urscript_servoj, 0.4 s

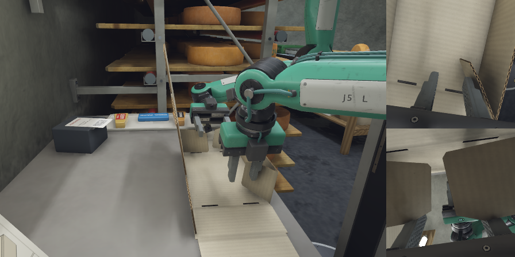R joints -4 -4 16 79 72 -95 70, 426 -121 81, 11 97 -23, -99 11 -4, 73. L joints 22 25 -59 94 42 -74 -45, 431 63 57, -4 -25 -97, -99 13 0, 36. Torso joints 930. Base. Camera 656 483 337, -25 -90 -36, -97 26 1
servoj([-0.0631, -0.0678, 0.2857, 1.3737, 1.2538, -1.6554, 1.2189]) # right
rq_move(87) # right
servoj([0.3761, 0.4412, -1.0361, 1.6442, 0.7308, -1.2959, -0.7900]) # left
rq_move(172) # left
set_torso([0.930])
set_base([0.000, 0.000, 0.0000])

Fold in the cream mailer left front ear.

servoj([-0.0551, -0.0637, 0.2870, 1.3456, 1.2465, -1.6509, 1.2240]) # right
rq_move(84) # right
servoj([0.3590, 0.4187, -0.9523, 1.6093, 0.8334, -1.3289, -0.6725]) # left
rq_move(210) # left
set_torso([0.929])
